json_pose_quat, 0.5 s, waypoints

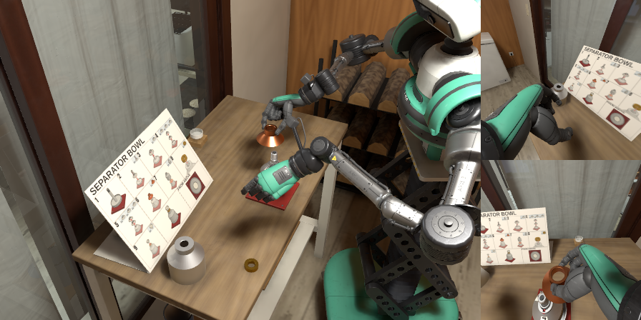R 475 -81 1022, 38 52 -76, 81 -59 0, 22, tips 15 21 124, 16 71 126, 6 45 63, -10 42 56, -22 42 51. L 519 205 1035, 45 -45 -77, -71 -71 0, 34, tips 15 -13 124, 15 -80 125, 6 -44 74, -10 -40 66, -22 -39 60. Base. Camera 493 1097 1846, 5 -78 -63, -100 -6 -2
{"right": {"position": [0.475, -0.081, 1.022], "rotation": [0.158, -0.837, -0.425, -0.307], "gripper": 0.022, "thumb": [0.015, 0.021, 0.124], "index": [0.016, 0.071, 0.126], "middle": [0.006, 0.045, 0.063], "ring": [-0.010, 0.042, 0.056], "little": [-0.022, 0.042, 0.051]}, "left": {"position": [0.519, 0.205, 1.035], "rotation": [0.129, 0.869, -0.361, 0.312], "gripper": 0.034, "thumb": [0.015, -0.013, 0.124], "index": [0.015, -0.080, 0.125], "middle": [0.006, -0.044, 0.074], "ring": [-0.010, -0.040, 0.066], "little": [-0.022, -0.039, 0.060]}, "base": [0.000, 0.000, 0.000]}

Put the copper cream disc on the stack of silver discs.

{"right": {"position": [0.462, -0.030, 0.990], "rotation": [0.172, -0.819, -0.458, -0.301], "gripper": 0.006, "thumb": [0.016, 0.033, 0.122], "index": [0.016, 0.059, 0.123], "ring": [-0.010, 0.042, 0.057], "little": [-0.021, 0.042, 0.051]}, "left": {"position": [0.519, 0.205, 1.036], "thumb": [0.015, -0.014, 0.124], "ring": [-0.010, -0.040, 0.065], "little": [-0.021, -0.039, 0.060]}}
